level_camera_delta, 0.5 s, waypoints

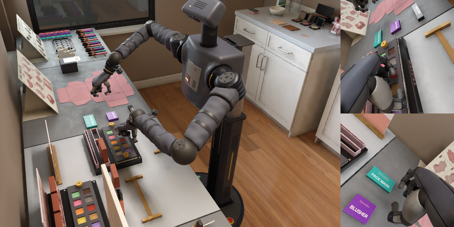R -369 885 1466, 0 100 0, -87 0 -49, 19, tips 17 23 106, 17 71 108, 6 43 74, -10 41 66, -21 39 60. L -182 950 1173, 0 100 0, 60 0 -80, 19, tips 17 -23 107, 17 -71 108, 6 -43 74, -10 -40 66, -21 -39 60. Base. Camera 1019, 1 56 83, 100 -1 0

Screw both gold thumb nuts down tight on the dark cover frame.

R515508466500431500500t500500500i500501500m500500500r500500500l500500500 L495494455500433500499t500499500i500500500m500500500r500500500l500500500
